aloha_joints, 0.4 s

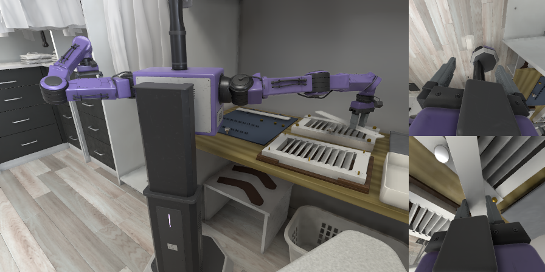R joints 122 80 41 39 -42 -101 -43, 360 -782 116, 0 0 -100, 49 -87 0, 40. L joints 89 141 121 125 -6 -153 103, 147 535 290, 0 0 -100, 77 -64 0, 94. Torso joints 807. Base. Camera -827 -352 528, 88 26 -40, 27 -96 -2
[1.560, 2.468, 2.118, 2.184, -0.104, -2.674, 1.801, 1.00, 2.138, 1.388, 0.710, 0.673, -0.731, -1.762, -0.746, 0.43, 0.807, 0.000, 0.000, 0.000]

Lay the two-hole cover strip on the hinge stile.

[1.561, 2.470, 2.119, 2.185, -0.102, -2.674, 1.801, 1.00, 2.416, 1.699, 0.840, 1.034, -1.051, -1.982, -0.677, 0.32, 0.807, 0.000, 0.000, 0.000]
